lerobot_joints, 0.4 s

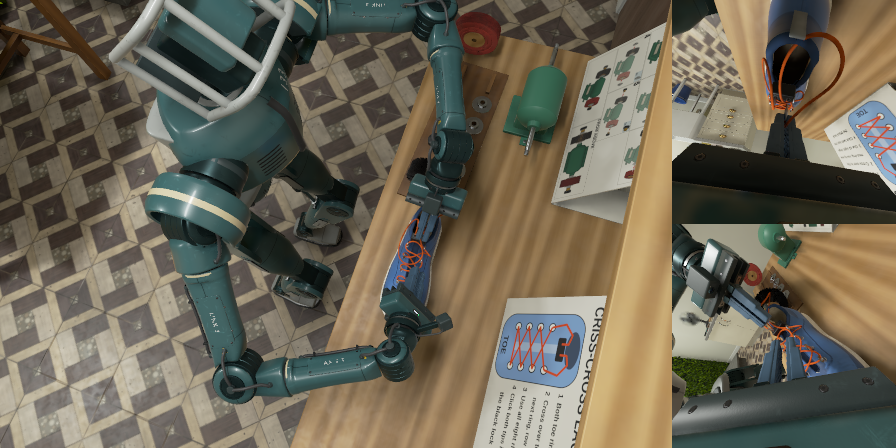R joints 34 49 -34 96 -65 74 -26, 448 -151 158, -4 89 -45, 74 -28 -61, 8. L joints 79 26 -87 98 -82 54 150, 437 -61 161, -5 -63 -77, 100 -8 0, 3. Torso joints 407. Base. Camera 471 -415 1252, -19 28 -94, 94 32 -10
{"right_j1.pos": 34.0, "right_j2.pos": 48.8, "right_j3.pos": -34.3, "right_j4.pos": 95.5, "right_j5.pos": -64.7, "right_j6.pos": 73.5, "right_j7.pos": -26.4, "right_grip.pos": 7, "left_j1.pos": 79.0, "left_j2.pos": 26.3, "left_j3.pos": -87.1, "left_j4.pos": 97.6, "left_j5.pos": -81.7, "left_j6.pos": 53.8, "left_j7.pos": 150.3, "left_grip.pos": 3, "t1.pos": 406.9, "forward.pos": 0.0, "left.pos": 0.0, "turn_left.pos": 0.0}

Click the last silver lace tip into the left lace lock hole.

{"right_j1.pos": 34.0, "right_j2.pos": 48.8, "right_j3.pos": -34.3, "right_j4.pos": 95.6, "right_j5.pos": -64.7, "right_j6.pos": 73.6, "right_j7.pos": -26.4, "right_grip.pos": 8, "left_j1.pos": 79.1, "left_j2.pos": 26.1, "left_j3.pos": -87.5, "left_j4.pos": 97.7, "left_j5.pos": -82.6, "left_j6.pos": 53.6, "left_j7.pos": 150.7, "left_grip.pos": 0, "t1.pos": 406.9, "forward.pos": 0.1, "left.pos": 0.0, "turn_left.pos": 0.0}
